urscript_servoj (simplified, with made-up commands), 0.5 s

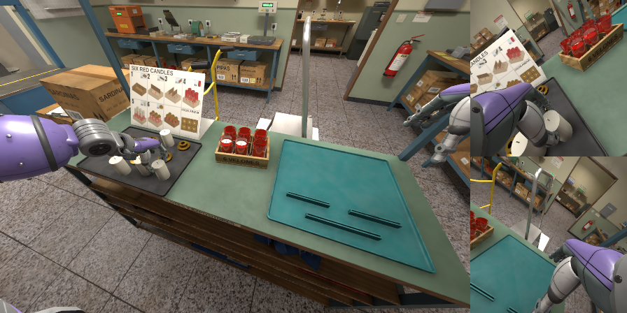R joints 119 66 -79 115 -106 82 -130, 497 -253 307, 0 0 -100, 100 0 0, 96, tips 15 -12 123, 21 106 124, 4 106 125, -13 107 122. L joints 93 95 -96 116 58 -36 37, 409 416 78, -1 0 -100, -100 0 1, 39, tips 15 -19 124, 24 -73 125, 6 -72 125, -10 -40 61. Torso joints 477. Base. Camera 139 26 508, 66 23 -72, 32 -95 0
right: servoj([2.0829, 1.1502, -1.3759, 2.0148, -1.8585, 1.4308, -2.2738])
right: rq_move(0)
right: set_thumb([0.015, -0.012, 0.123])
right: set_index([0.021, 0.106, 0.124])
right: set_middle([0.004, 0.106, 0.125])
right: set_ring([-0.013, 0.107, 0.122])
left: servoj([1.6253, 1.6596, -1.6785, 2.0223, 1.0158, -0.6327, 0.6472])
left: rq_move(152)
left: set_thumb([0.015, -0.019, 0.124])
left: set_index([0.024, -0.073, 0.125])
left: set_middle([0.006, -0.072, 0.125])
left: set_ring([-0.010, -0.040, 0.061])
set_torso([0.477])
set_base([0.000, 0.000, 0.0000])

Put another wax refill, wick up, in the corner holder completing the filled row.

right: servoj([2.0825, 1.1496, -1.3762, 2.0135, -1.8586, 1.4302, -2.2744])
left: servoj([1.6881, 1.5816, -1.5483, 2.0961, 1.0584, -0.8562, 0.7121])
left: rq_move(192)
left: set_thumb([0.016, -0.032, 0.122])
left: set_index([0.023, -0.065, 0.124])
left: set_middle([0.006, -0.066, 0.123])
left: set_ring([-0.010, -0.041, 0.057])
set_base([0.000, 0.000, 0.0002])
